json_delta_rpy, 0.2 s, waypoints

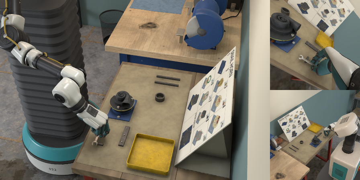R 432 -607 28, 0 0 -100, 100 -8 0, 3, tips 15 36 124, 23 54 126, 6 55 125, -10 40 60, -21 39 55. Base. Camera 726 -1465 1010, -14 75 -65, 98 18 0

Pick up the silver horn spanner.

{"arm": {"position": {"x": -0.5, "y": 0.3, "z": 17.0}, "grip": 0.00, "thumb": {"thumb_x": 1.3, "thumb_y": 11.3, "thumb_z": -3.1}, "index": {"index_x": -1.3, "index_y": -6.2, "index_z": -2.2}, "middle": {"middle_x": 0.0, "middle_y": -5.9, "middle_z": -3.0}, "ring": {"ring_x": 0.0, "ring_y": 1.0, "ring_z": -3.0}, "little": {"little_x": 0.0, "little_y": 1.0, "little_z": -2.0}}, "base": {"forward": 0.1, "left": 0.2, "turn_left": 0.0}}
